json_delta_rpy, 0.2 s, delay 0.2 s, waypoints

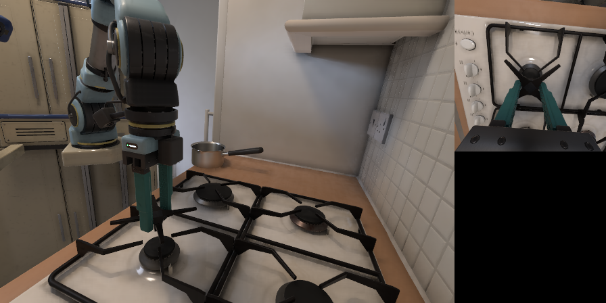R 298 -652 89, 1 0 -100, 71 70 1, 36. Camera 265 -967 298, 41 86 -29, 91 -41 7

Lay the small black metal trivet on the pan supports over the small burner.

{"arm": {"position": {"x": 0.4, "y": 1.1, "z": -27.1}, "rotation": {"roll": 0.0, "pitch": 0.1, "yaw": 0.0}, "grip": 0.34}}
